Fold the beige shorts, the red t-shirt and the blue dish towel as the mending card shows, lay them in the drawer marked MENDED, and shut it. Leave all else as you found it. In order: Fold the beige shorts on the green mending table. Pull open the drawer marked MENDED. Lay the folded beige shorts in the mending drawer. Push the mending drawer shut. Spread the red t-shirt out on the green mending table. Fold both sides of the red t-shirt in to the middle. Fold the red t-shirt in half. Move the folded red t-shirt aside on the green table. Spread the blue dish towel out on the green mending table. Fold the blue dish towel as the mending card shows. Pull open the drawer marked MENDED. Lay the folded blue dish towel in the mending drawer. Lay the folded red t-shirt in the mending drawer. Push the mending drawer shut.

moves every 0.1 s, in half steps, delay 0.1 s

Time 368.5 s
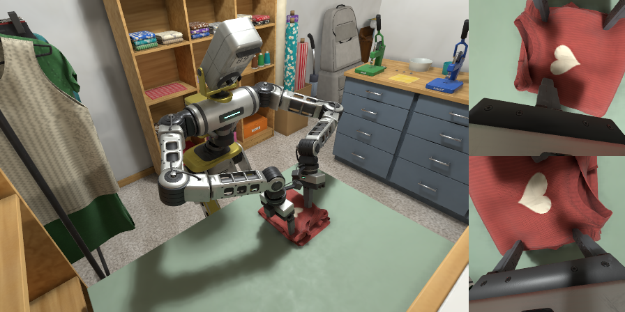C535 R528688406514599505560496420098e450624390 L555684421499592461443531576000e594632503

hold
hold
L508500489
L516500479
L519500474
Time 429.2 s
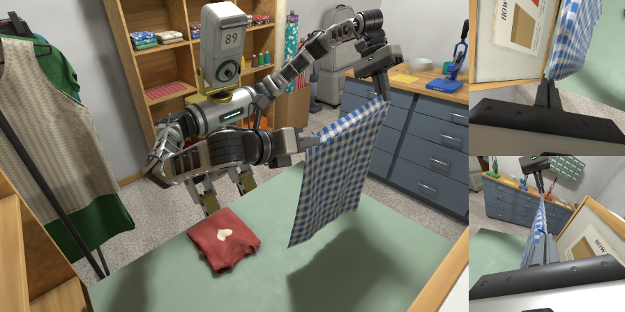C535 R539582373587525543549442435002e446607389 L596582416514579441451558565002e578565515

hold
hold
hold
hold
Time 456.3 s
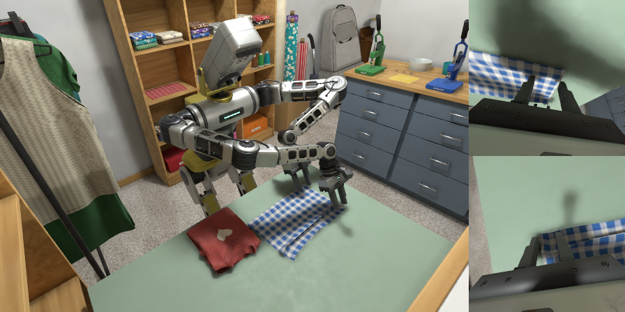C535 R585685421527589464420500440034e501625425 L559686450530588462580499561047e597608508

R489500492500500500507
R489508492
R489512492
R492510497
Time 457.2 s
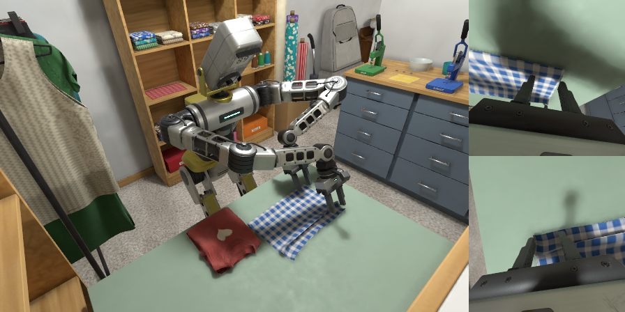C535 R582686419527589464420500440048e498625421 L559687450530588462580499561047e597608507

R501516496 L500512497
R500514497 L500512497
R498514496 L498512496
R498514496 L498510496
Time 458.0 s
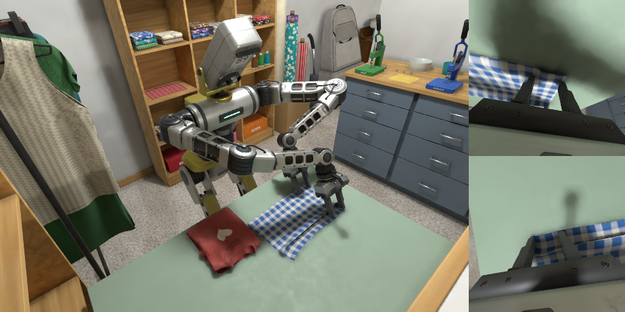C535 R582689418528589464420500439048e498627421 L559689449530587461579500561037e597610507

L500508500502500501509
hold
hold
hold
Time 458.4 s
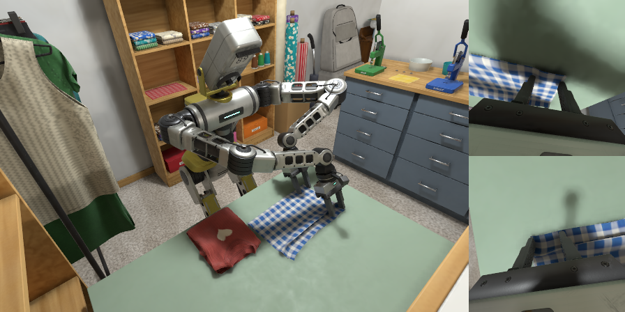C535 R582689418528589464420500439048e498627421 L559689449530587461580500560046e596610506

R498508496500500500493 L500508500500500500493
R498508496500500500490 L498508499500500500490
R496508495
R497508498500500503493 L496508499500500503493
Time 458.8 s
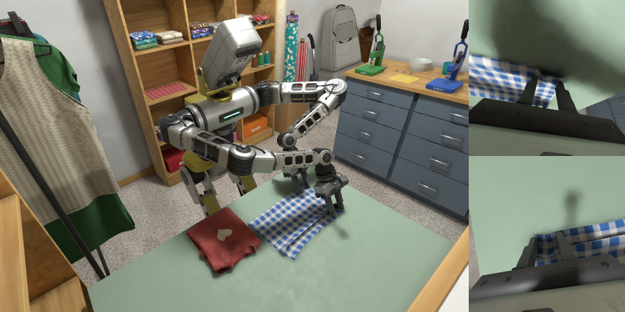C535 R582689418528589464420500439038e498627420 L559689448530587461580499561037e596610506

hold
R497508498502500501495 L496508499502500501495
hold
R497508498500500500494 L496508499502500504494
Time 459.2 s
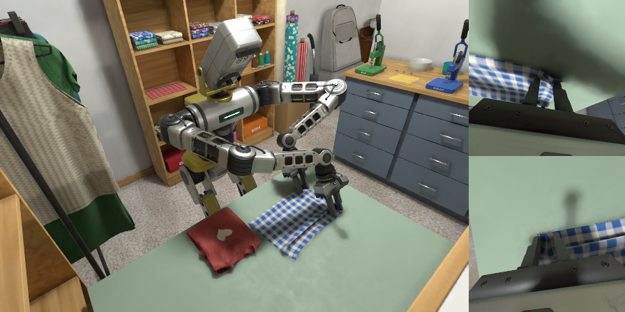C535 R581689417528589464420500439027e497627420 L558689448531587461579499561026e596610505

R498508496 L496508499
R498508496499500502495 L496508499500500503494
R496508495
R496508495502502501494 L497508500502502501495
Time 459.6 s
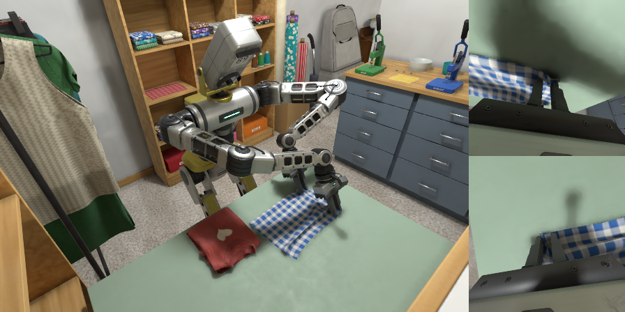C535 R581689417528589463421500439017e497626420 L558689448530587461579500561016e596610505

R496508495502502501500 L496508499
R496508495502500501497 L496508499502500501496
hold
R497508498499500502495 L497508500502500501495
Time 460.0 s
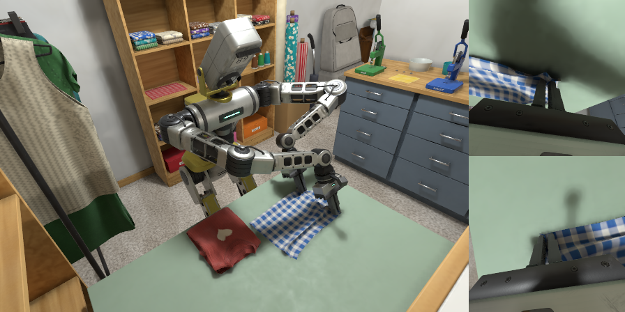C535 R580689417528589464420501440007e496626419 L557689447530587461580500561007e596610504

R497508498 L496508499
R497506498
L497508500
hold
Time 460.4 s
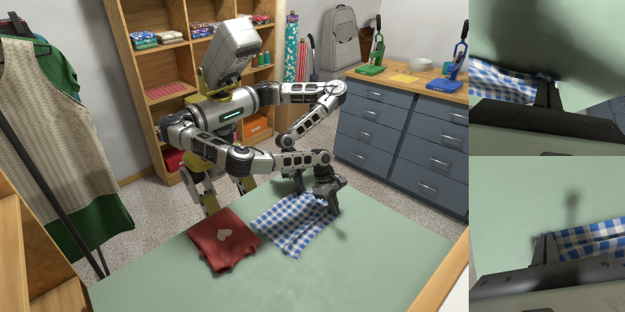C535 R580689416528589464420500439003e496626419 L557689447530587461580499561003e595610503

hold
R497494498 L497494500
R497482498 L496482499
R497470498 L497474498
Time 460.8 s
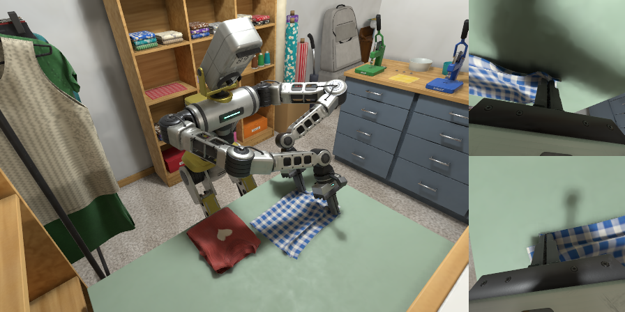C535 R580688416527589464420500440003e496626418 L557688447530587461580500561002e595610503

R497468498 L496470499
R497468498 L496468499
R497472498 L497472498
R497482500 L498482499
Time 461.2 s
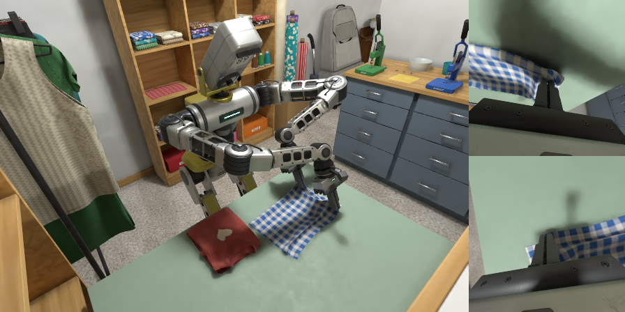C535 R579682416527589464420500440003e495622417 L556682447530587461580500560002e595606504

hold
hold
R501500498
hold
hold
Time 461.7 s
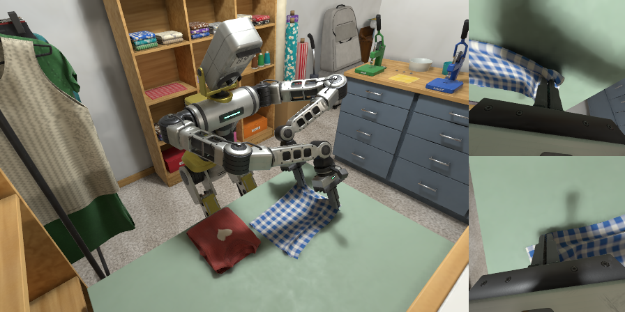C535 R579680416527589464420500440003e495621416 L556680447530587461580500560002e595605505

hold
hold
R503518502 L502518501
R505534504 L506534502e501514496
R506540505 L508538503
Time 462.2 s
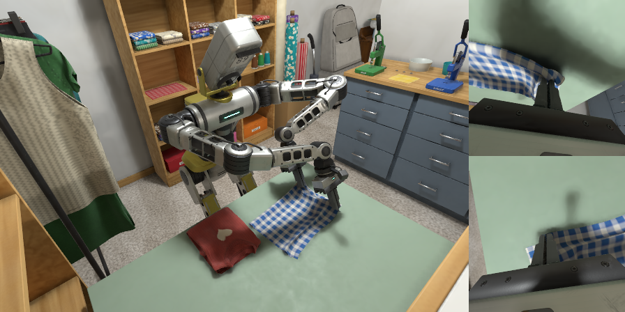C535 R579683416527589464420500440003e495622416 L556683447530587462580500561002e595606504

R506532505 L506532505
R505524506 L506524505
R507518508500500500510 L506518505500500500510
R510508507500500500508 L507514508502500501506
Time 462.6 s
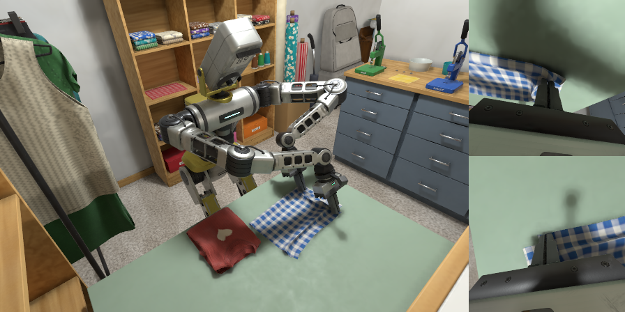C535 R581689417527589464420500440012e497626420 L557688447530587461580500560007e596609504

R512504507500500500510 L507510508502500501507
R513502510 L508504506
R513502510500500500511 L508504506502500501507
R511502508 L508504506
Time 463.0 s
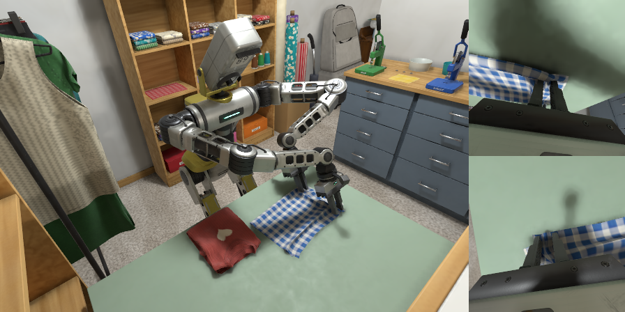C535 R583689419527589463420500440033e499627422 L559689449529587461580500560021e596610506

R511502508500500500511 L508504506502500501507
R510502507 L508504506
L506502505500498500503
R500494500 L506496505
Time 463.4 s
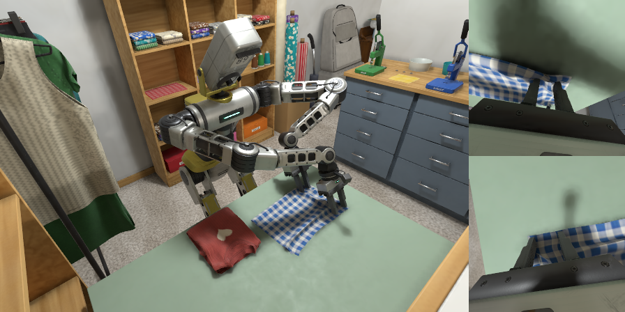C535 R585689420527589463420499440044e500627425 L560689450529587461580500560030e597609508

R495484496500500500504 L506488505
R489468492 L505472504
R483456490 L502460504500500500504
R478446486 L502450504
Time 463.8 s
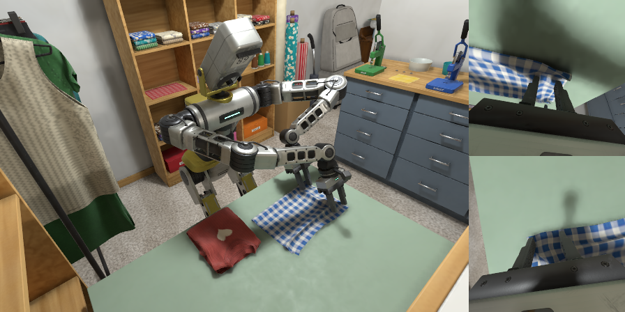C535 R583685419527589463420500440048e500625423 L561685451529587461579500561034e597608511

R477446488 L505450504
R484464491 L503468502
R495488496502500501503
L500500500
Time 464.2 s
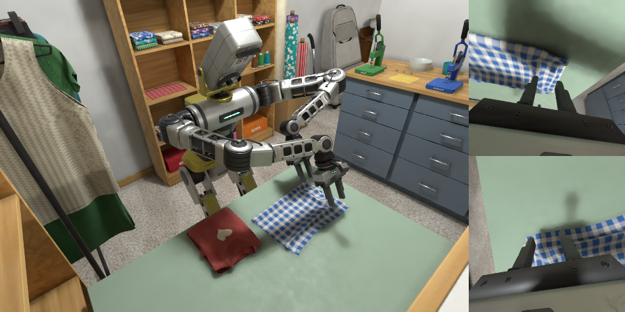C535 R579676417527589463420500440048e496619417 L562677451529587461580500561034e598602515

R500500500500500500500
hold
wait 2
L500500500
hold
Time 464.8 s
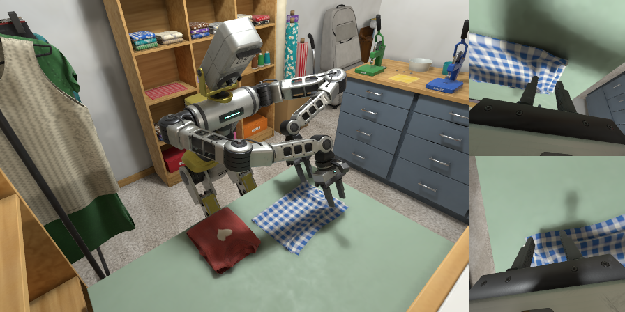C535 R579676417527589464420500440051e496619417 L562677451529587461579500561034e598602515

R486500495500492503504 L501500498499494504506
R458500486500480510500 L502500497500482510500
R438498479501470516505 L505500496499474514512
R432498477501466516500 L506500495500470517500e498498499
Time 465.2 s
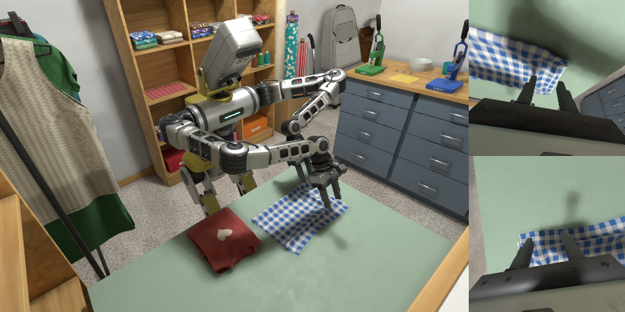C535 R572675415526591467429495430060e489618410 L562677451528589464572505569046e598603515

R436498479501466516505 L506500495500470517506
R437500480500468517500 L505500494499470514500
R440502483500468517505 L506500495499470514506
R443500482501468518500 L509500494500470517500
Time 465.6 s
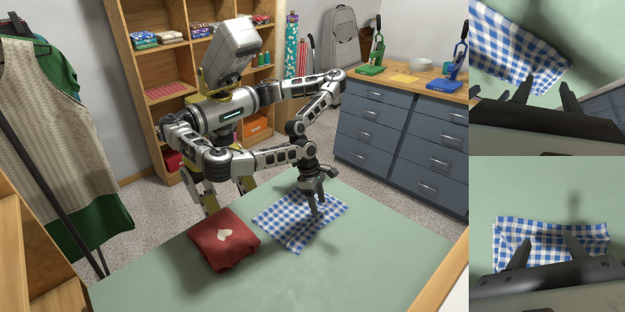C535 R558675410523594473449488415070e478616401 L563677449525592470554513583058e598603515

R448500483501468518505 L509500494500470517507
R451500486500466517500 L508500493498470516500
R451502488501466516504 L508500493499468514504
R454502488503466512500 L508500493503466512500
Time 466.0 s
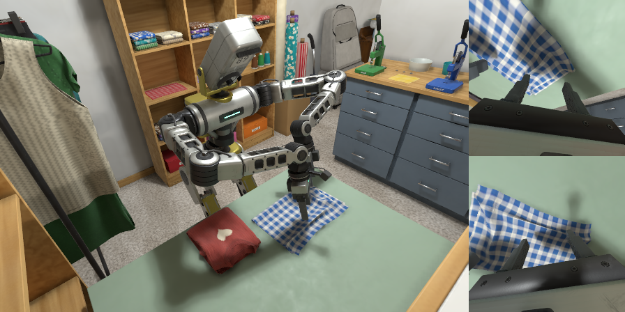C535 R549675408518596478471483406079e472614397 L565677448520594474535518592069e598604516

R458502489504466511503 L508502493506466512506
R460502490504466511500 L509504492506464512500
R462504491504466511504 L510504493506464512504
R462506491507466510500 L510504493506464512500
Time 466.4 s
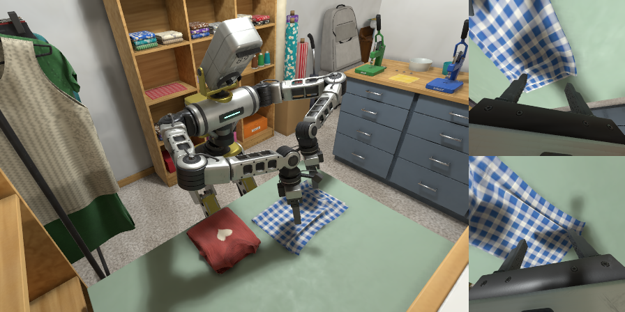C535 R539676405514598485500485401086e462614393 L567678447517597484504516599079e598606513

R462508491507466510503 L510504490506464512506
R463508492504466511500 L510506490506464512500e497500488
R465510494504466511504 L512506491504464511505e497498490
R468510493504466511500 L512506491504464511500
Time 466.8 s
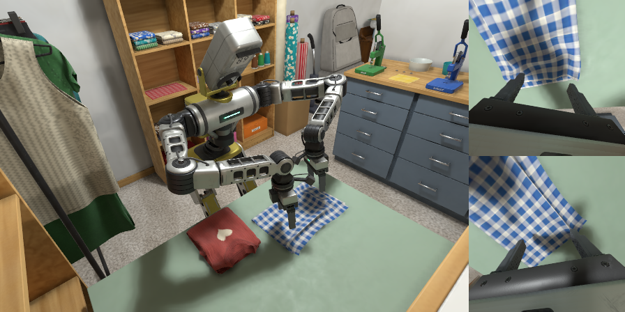C535 R532677404510599492523490403093e457615391 L569679445512599491480511597090e597606511

R471510496506466509504 L513508490506464512505
R472512497506466509500 L513508490506464512500
R475512496504464511503 L514508491506464512505
R477512498504464511500 L514508491506464512500
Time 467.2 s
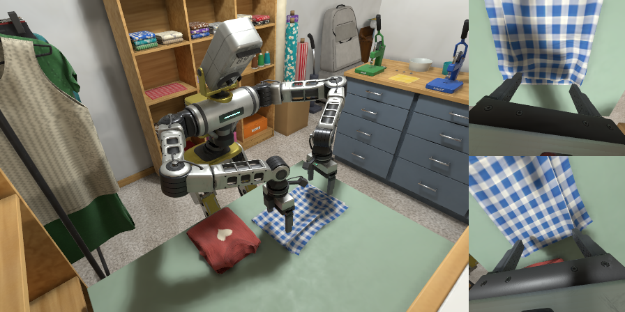C535 R525680403505600497547496412100e453616390 L572680443505600497454505588100e597608509

R484510498504474508500 L512508491504472508500
R491506498502488504500 L504504495502486504500
hold
hold
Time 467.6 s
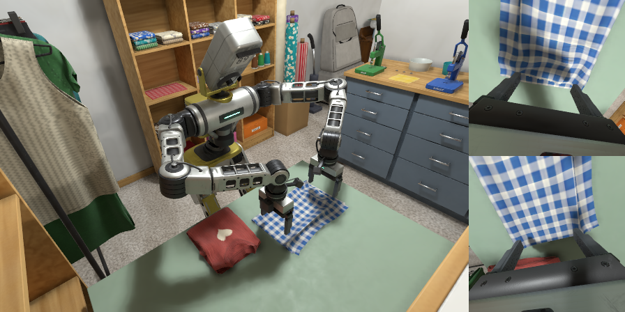C535 R522681402500600500560500420100e452617390 L574681441500600501439499580100e597609507

hold
R499512502 L500512503
R498522503 L499524504
R498528503 L499528504
R500524503 L499524504
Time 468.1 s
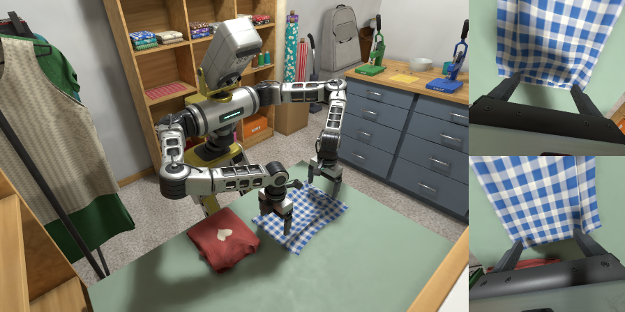C535 R522684403500600500560500420100e452618390 L574684442500600500440500580100e597610507

R500520503 L500520503
R499516502e500500500 L500516503
R498512499 L500512500
R500510500 L500510500
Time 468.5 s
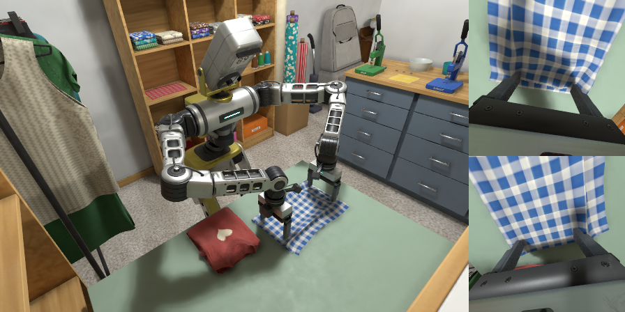C535 R522688403500600500560500420100e452620390 L574689443500600500440500580100e597613507

R500508500 L500510500
R500508500 L500508500
L500504500
R500504500 L500504500
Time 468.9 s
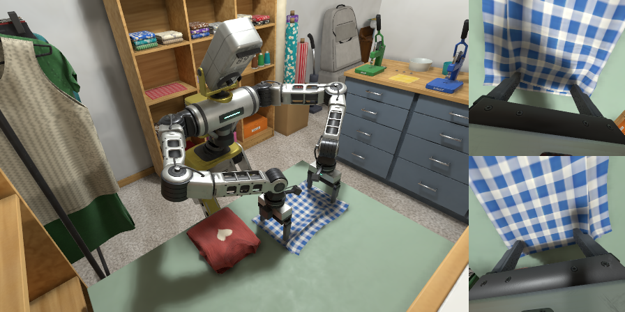C535 R522690403500600500560500420100e453620390 L574690443500600500440500580100e597613507

hold
hold
L503502502
L505502504
L506502505
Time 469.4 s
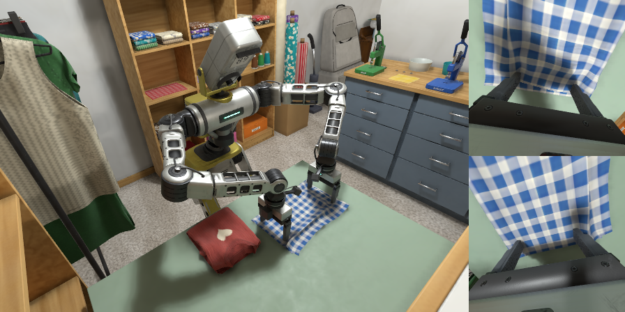C535 R522690403500600500560500420100e453620390 L574690443500600500440500580100e597614508

L507502508
L507502508
L508502506
L508502506
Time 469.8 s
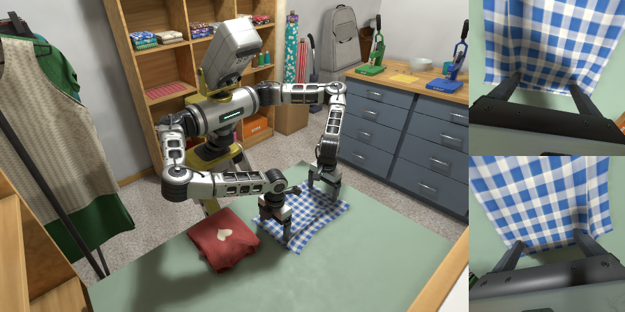C535 R522690403500600500560500420100e453620390 L575690444500600500440500580100e598614509

L508502506
hold
L503502502
hold
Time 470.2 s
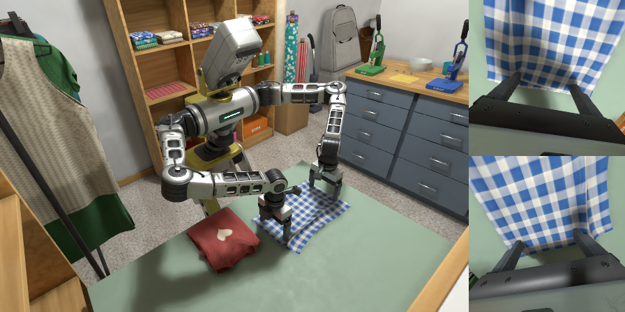C535 R522690403500600500560500420100e453620390 L576690444500600500440500580100e598614510

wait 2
R505502496500496500500 L498502506500494500500
R508500493500490500500 L493502510500490500500
R510500490500488500500 L492502511500488500500
R510500487500488500500 L490502513502488501500
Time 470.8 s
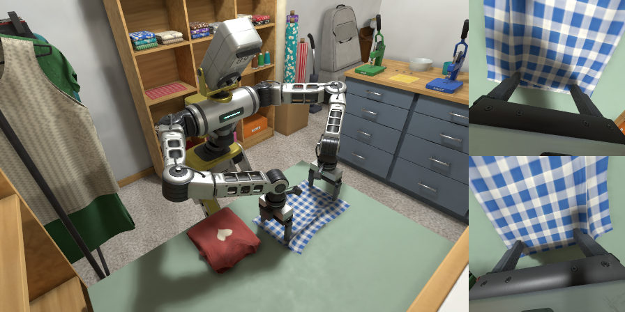C535 R523690402500600500564500423100e454620390 L575690446500600499436500577100e598614511

R512502487500486500500 L489502514502486501500
R512502487500484500500 L488502513500484500500e501492506
R514500488500484500500 L486502515501482498500
R515500486500484500500 L485502516503482500500
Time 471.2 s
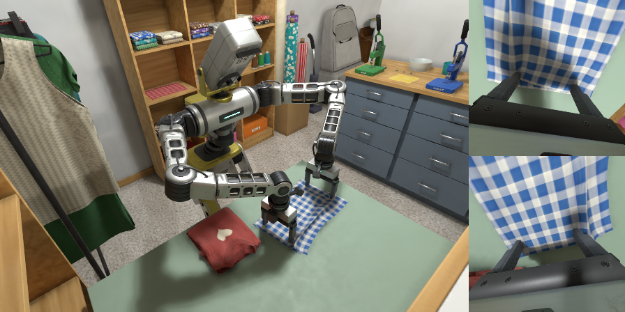C535 R525690400500600500571500429100e455621391 L573690448500600499430500571100e598613512

R515500486500482500500 L484502515502482501500
R517502488500480500500 L482502514500482500500
R518502486500480500500 L481502516500480500500
R518500486500480500500 L481502516502478501500
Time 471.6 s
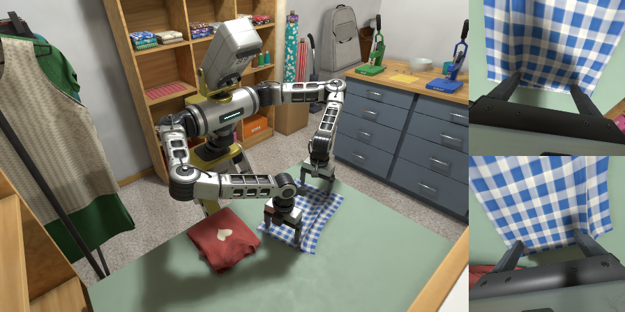C535 R529690397500600500581500441100e459621392 L569690451500600500420501560100e599612513

R520500487500480500500 L479502514502478501500
R522502487500478500500 L476502515500478500500
R522502487500478500500 L476502515500478500500
R523500490500478500500 L475502514502478501500
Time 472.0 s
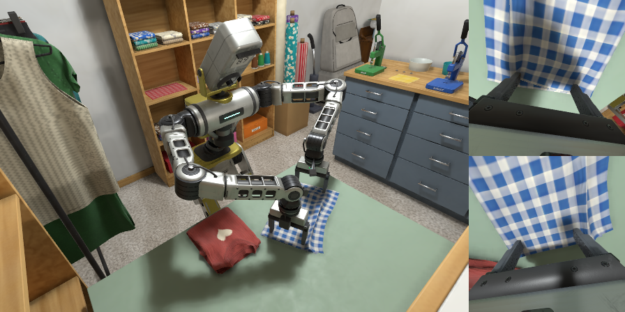C535 R533690394500600500588500452100e462622393 L565690454500600500412500548100e599613514

R522502491500478500500 L473502512502476501500
R522502491500478500500 L472502511500476500500
R522500491500476500500 L468502509500476500500
R522502491500476500500 L467502508502476501500
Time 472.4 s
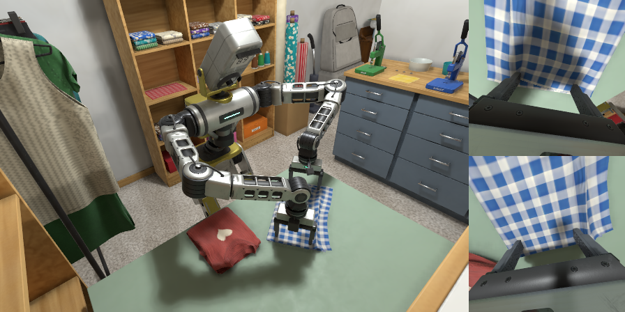C535 R538690392500600500595500469100e468622395 L559690457500600500405501531100e598613512

R522502491498476499500 L465502506502476501500
R520500493498476499500 L462502504500476500500
R519502494500476500500 L462502501500476500500
R518502493500478500500 L462502501502476501500
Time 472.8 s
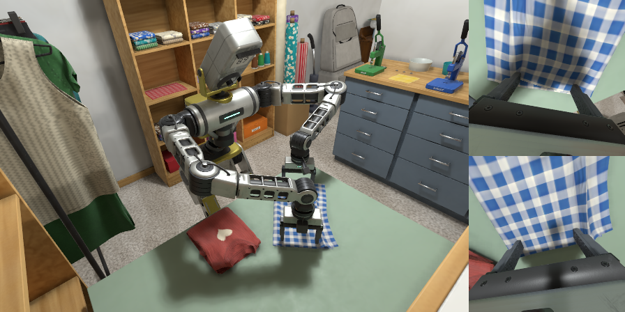C535 R542690390500600500599500487100e472623397 L551690458500600500401501513100e597614508

R518500496500478500500 L462502501502476501500
R517500498500476500500 L460502500500476500500
R518502499500476500500 L460502497500476500500e486502465
R516502499500478500500 L461502496500476500500e485500464
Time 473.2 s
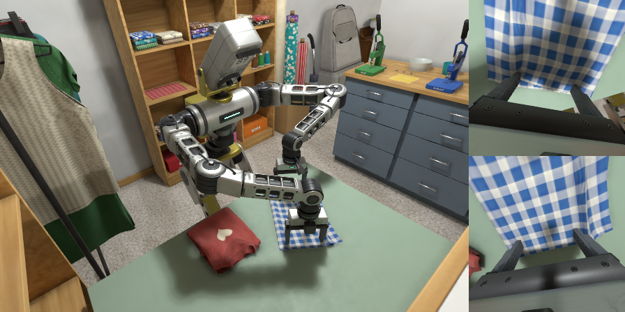C535 R546690390500600500600500505100e476623400 L543690458500600500400500496100e595614501

R516500502500478500500 L461502496499476502500e484500465
R512500504500478500500 L460502497499478502500e484506468
R512502507500478500500 L461502496502478501500
R510502507500478500500 L461502496502478501500
